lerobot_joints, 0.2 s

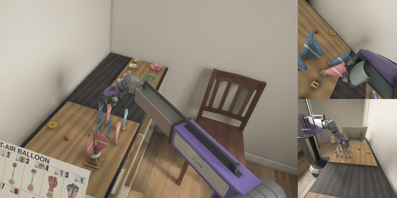R joints 39 86 261 22 -54 -51, 740 -473 150, 0 -14 -99, 100 3 0, 14, tips 15 34 121, 23 64 123, 7 62 123, -9 31 78, -18 32 70. Torso joints 700. Base. Camera 320 446 1026, 17 -76 -63, -94 -32 13
{"j1.pos": 38.6, "j2.pos": 86.2, "j3.pos": 260.6, "j4.pos": 21.9, "j5.pos": -54.2, "j6.pos": -50.8, "grip.pos": 15, "thumb_x.pos": 15.1, "thumb_y.pos": 34.3, "thumb_z.pos": 121.3, "index_x.pos": 23.5, "index_y.pos": 63.5, "index_z.pos": 123.0, "middle_x.pos": 6.6, "middle_y.pos": 62.1, "middle_z.pos": 122.6, "ring_x.pos": -8.9, "ring_y.pos": 31.3, "ring_z.pos": 78.2, "little_x.pos": -18.1, "little_y.pos": 32.1, "little_z.pos": 70.1, "t1.pos": 700.0, "forward.pos": 0.0, "left.pos": 0.0, "turn_left.pos": 0.0}

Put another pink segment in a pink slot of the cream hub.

{"j1.pos": 38.7, "j2.pos": 85.3, "j3.pos": 262.5, "j4.pos": 22.1, "j5.pos": -53.3, "j6.pos": -51.3, "grip.pos": 11, "thumb_x.pos": 15.1, "thumb_y.pos": 35.1, "thumb_z.pos": 120.9, "index_x.pos": 23.5, "index_y.pos": 61.6, "index_z.pos": 121.8, "middle_x.pos": 6.6, "middle_y.pos": 60.6, "middle_z.pos": 122.1, "ring_x.pos": -8.8, "ring_y.pos": 31.3, "ring_z.pos": 77.2, "little_x.pos": -18.1, "little_y.pos": 32.3, "little_z.pos": 70.7, "t1.pos": 700.1, "forward.pos": -0.1, "left.pos": 0.0, "turn_left.pos": 0.0}
